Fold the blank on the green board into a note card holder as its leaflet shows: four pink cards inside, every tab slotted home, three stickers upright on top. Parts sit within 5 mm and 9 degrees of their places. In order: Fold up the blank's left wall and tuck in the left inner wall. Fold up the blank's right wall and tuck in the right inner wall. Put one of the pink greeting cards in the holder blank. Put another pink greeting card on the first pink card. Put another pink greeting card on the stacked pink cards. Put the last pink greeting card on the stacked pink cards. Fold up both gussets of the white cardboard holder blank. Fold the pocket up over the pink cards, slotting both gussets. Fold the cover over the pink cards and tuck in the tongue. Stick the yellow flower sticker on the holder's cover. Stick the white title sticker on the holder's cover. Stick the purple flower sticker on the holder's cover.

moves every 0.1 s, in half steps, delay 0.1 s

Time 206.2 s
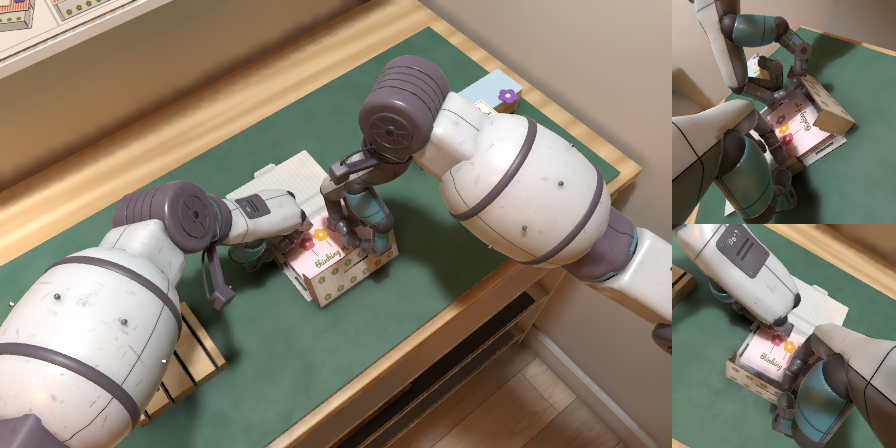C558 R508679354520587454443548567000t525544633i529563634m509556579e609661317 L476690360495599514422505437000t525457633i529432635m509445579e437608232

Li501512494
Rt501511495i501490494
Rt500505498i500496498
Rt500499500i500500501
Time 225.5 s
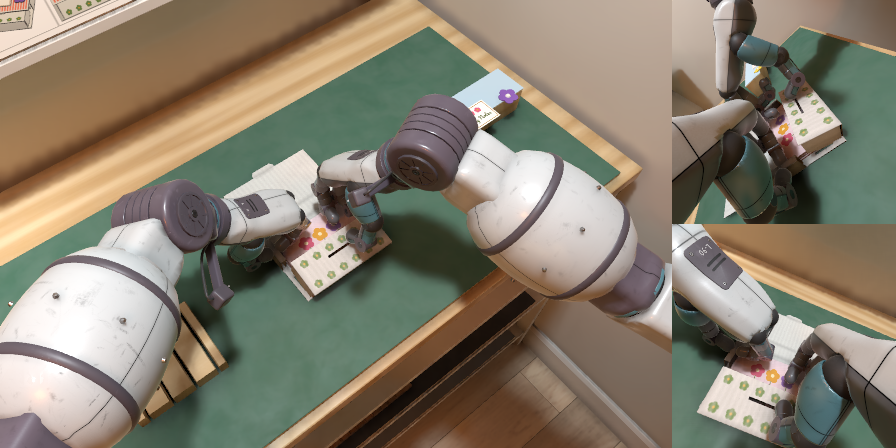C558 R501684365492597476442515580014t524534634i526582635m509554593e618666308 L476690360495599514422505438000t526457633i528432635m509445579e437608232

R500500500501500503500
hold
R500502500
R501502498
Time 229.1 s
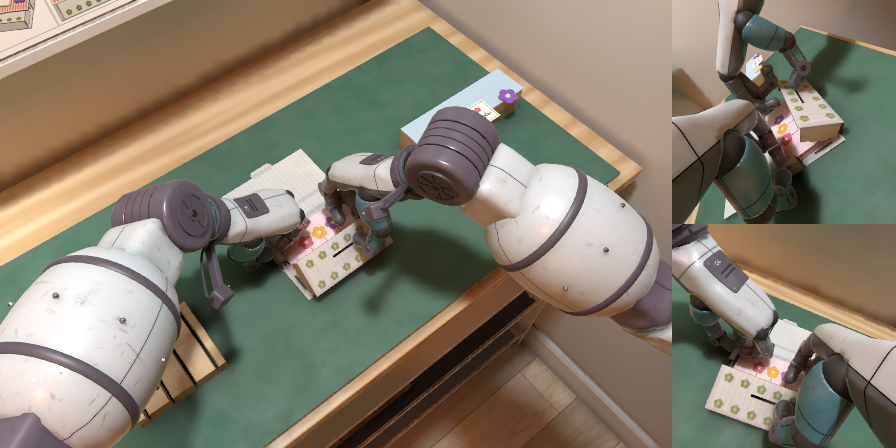C558 R503681362487597482443508581014t524534634i526582635m509554593e622668305 L476690360495599514422505437000t526457633i527432635m509445579e437608232

R503500499502500501500
hold
R500500500
R500500500
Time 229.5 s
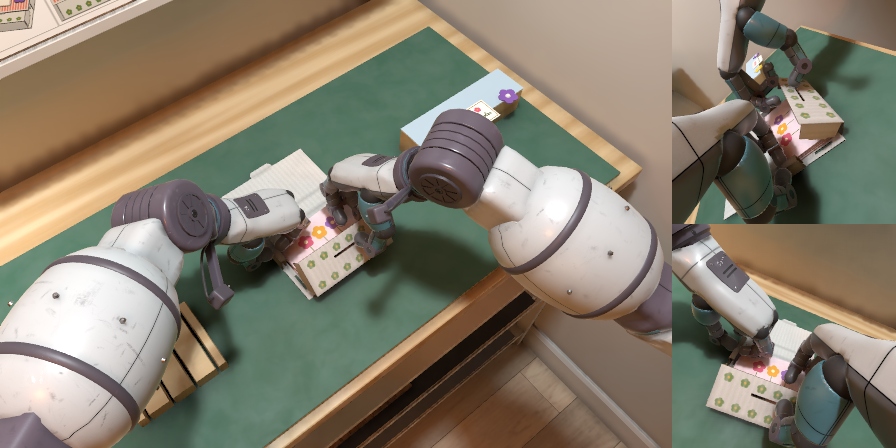C558 R504680362487598482443507582013t524534633i526582635m509554593e623668304 L476690360495599514422505437000t526457633i527432635m509445579e437608232

R503500499502500501500
R503500499t500500501
R501500498
R501500498
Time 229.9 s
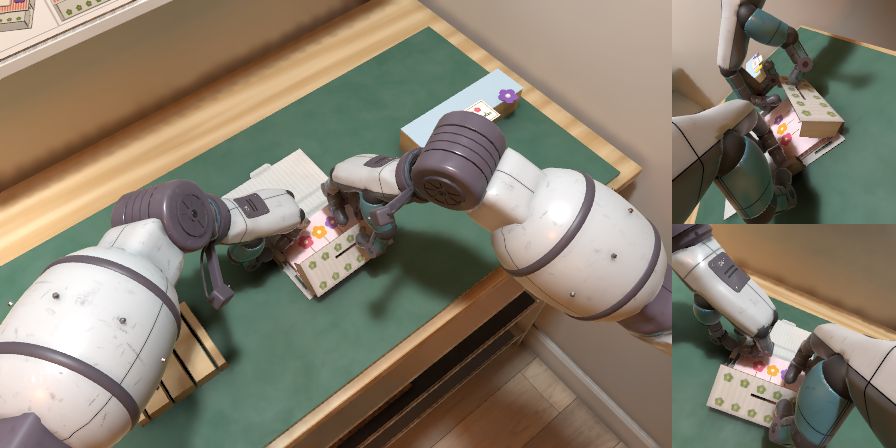C558 R504680361487598483442506582013t524534633i526582635m509554593e624668304 L476690360495599514422505437000t526457633i527432635m509445579e437608232

R501500498502500501500
R502500501
hold
hold
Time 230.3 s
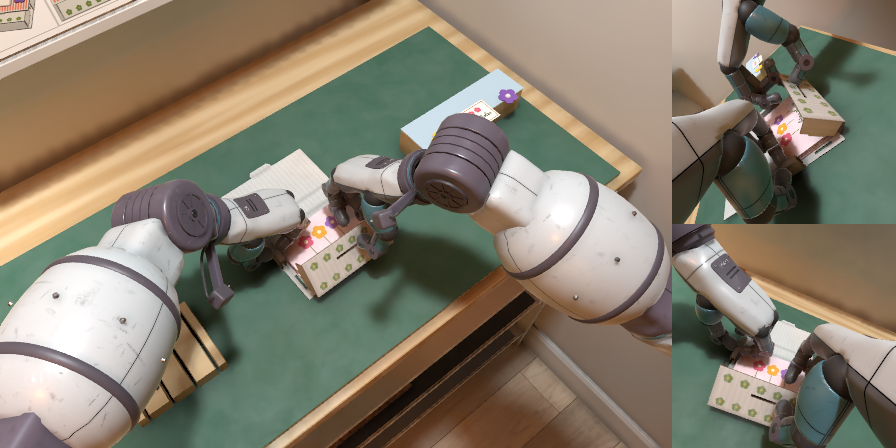C558 R505679361486598484442505582014t524534634i526582635m509554593e625668303 L476690360495599514422505437000t526457633i527432635m509445579e437608232

hold
Rt500500499
hold
R500500500t500501499
R501500498 Lt501487494
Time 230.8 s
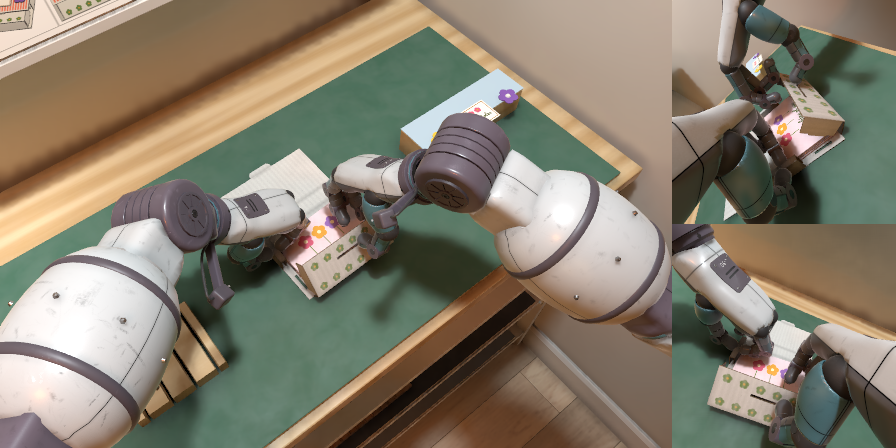C558 R505679361486598484442505582014t524534633i526582635m509554593e625668303 L476690360495599514422505437000t526457633i527432635m509445579e437608232

R501500498502502501500
R501500498
R501498498t500500501
hold
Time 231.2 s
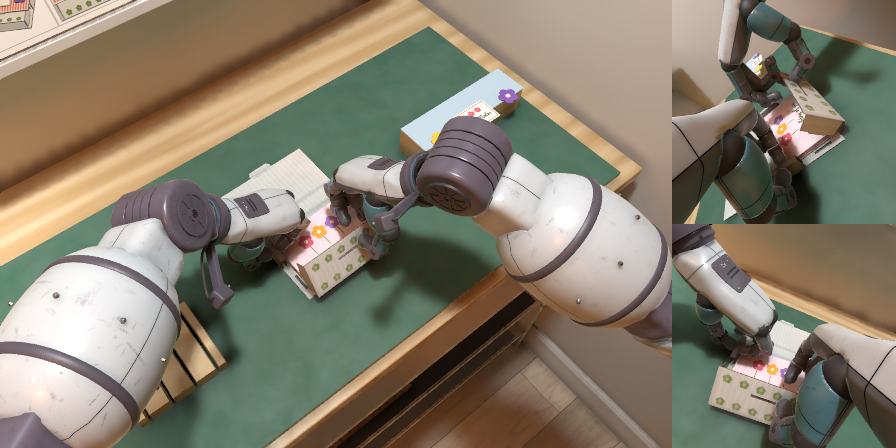C558 R505679360486598485443504582013t524535633i526582635m509554593e625669303 L476690360495599514422505437000t525457633i527432635m509445579e437608232

R502500501501500503500
R503500499
hold
R501498498
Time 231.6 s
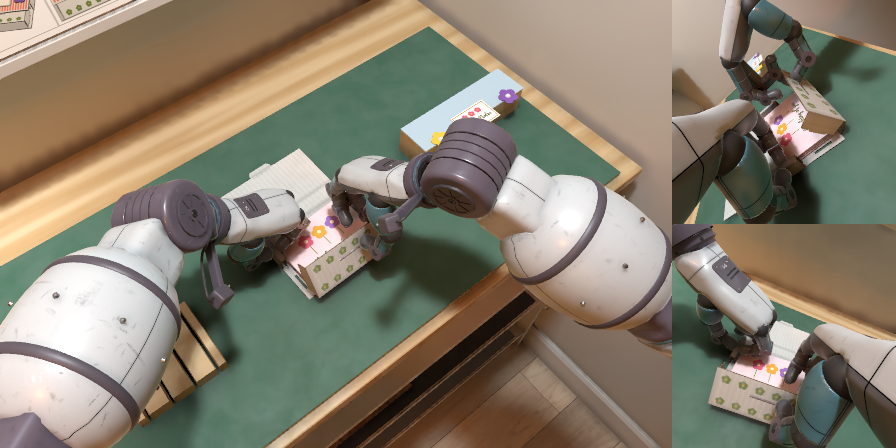C558 R506679360484598486443503582014t524534634i526582635m509554593e626669302 L476690360495599514422505437000t525457633i527432635m509445579e437608232

R501498498502500501500
hold
R501500498
hold
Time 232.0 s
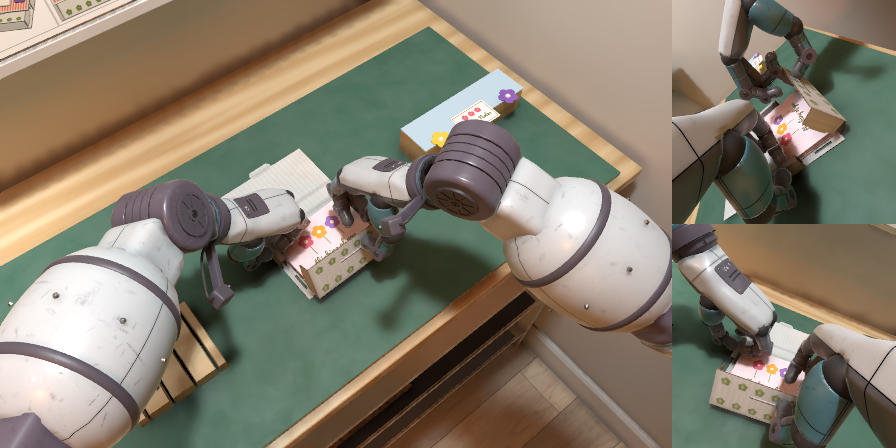C558 R506678360484598487443502582014t524534634i526582635m509554593e627669302 L476690360495599514422505437000t525457633i527432635m509445579e437608232

R503500499502500501500
hold
R501500498
R501500498
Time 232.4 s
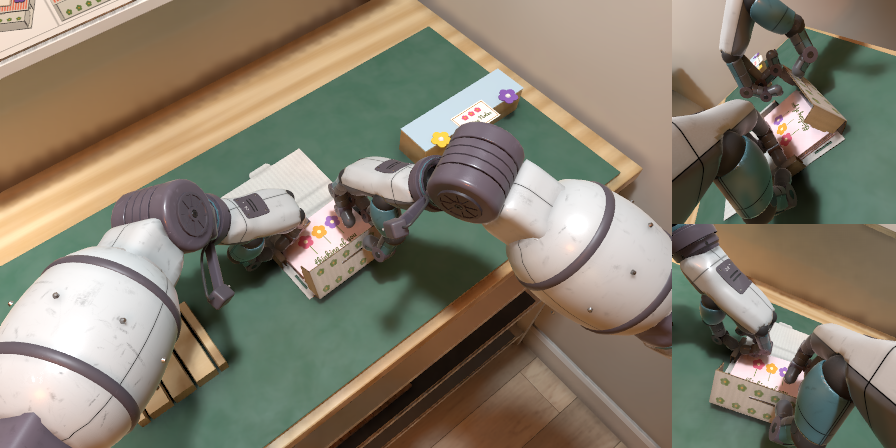C558 R507678359483598488443501582014t524534634i526582635m509554593e628669301 L476690360495599514422505437000t525457633i527432635m509445579e437608232

R501500498502502501500
hold
R501500498
R503498499502500501500
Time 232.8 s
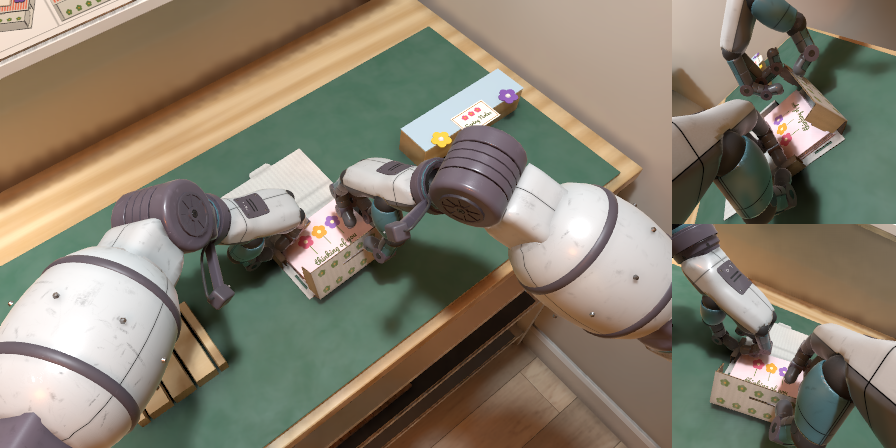C558 R507677359483598489444500583013t524534634i526582635m509554593e628669300 L476690360495599514422505437000t525457633i527432635m509445579e437608232

hold
R501500498
R501500498502500501500
R501500498
